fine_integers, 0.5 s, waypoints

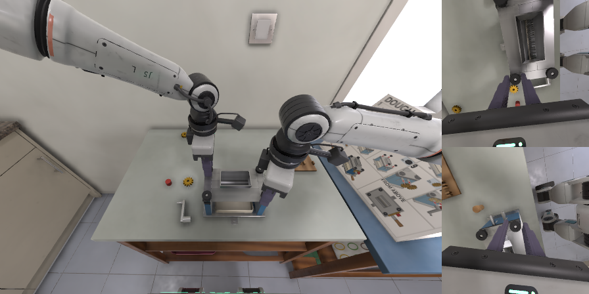R 346 -130 130, 0 0 -100, -91 41 0, 37. L 438 40 131, 1 0 -100, -100 2 -1, 29. Base. Head 0 46. Camera 151 0 526, 70 0 -72, 0 -100 0
34625,-12981,12963,17003,-26409,0,3677,43797,4030,13088,-21944,22462,-94,2915,0,0,0,-6,8004

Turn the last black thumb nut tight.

34646,-12923,13003,15367,-27384,-13,0,43798,4007,13145,-20496,23792,-95,24,-1,-5,2,-27,8003
